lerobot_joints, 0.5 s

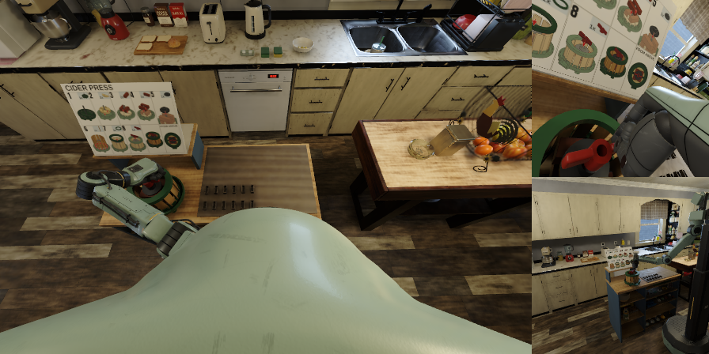R joints -63 35 66 -45 -96 85, 509 492 998, 15 -2 -99, 87 -47 14, 0, tips 28 52 97, 23 56 148, 8 52 90, -14 48 80. Torso joints 780. Base. Camera 97 2 1743, 50 1 -87, 3 -100 0
{"j1.pos": -62.6, "j2.pos": 34.7, "j3.pos": 65.8, "j4.pos": -45.3, "j5.pos": -95.7, "j6.pos": 85.3, "grip.pos": 0, "thumb_x.pos": 27.7, "thumb_y.pos": 52.3, "thumb_z.pos": 96.7, "index_x.pos": 23.4, "index_y.pos": 56.0, "index_z.pos": 148.4, "middle_x.pos": 7.8, "middle_y.pos": 52.4, "middle_z.pos": 89.8, "ring_x.pos": -13.6, "ring_y.pos": 48.4, "ring_z.pos": 80.2, "t1.pos": 779.8, "forward.pos": 0.0, "left.pos": 0.0, "turn_left.pos": 0.0}

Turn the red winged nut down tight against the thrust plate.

{"j1.pos": -69.1, "j2.pos": 37.0, "j3.pos": 61.2, "j4.pos": -45.7, "j5.pos": -98.9, "j6.pos": 91.2, "grip.pos": 0, "thumb_x.pos": 28.0, "thumb_y.pos": 53.2, "thumb_z.pos": 97.3, "index_x.pos": 22.4, "index_y.pos": 57.7, "index_z.pos": 149.3, "middle_x.pos": 7.7, "middle_y.pos": 52.1, "middle_z.pos": 90.0, "ring_x.pos": -13.5, "ring_y.pos": 48.2, "ring_z.pos": 80.2, "t1.pos": 779.8, "forward.pos": 0.0, "left.pos": 0.0, "turn_left.pos": 0.0}
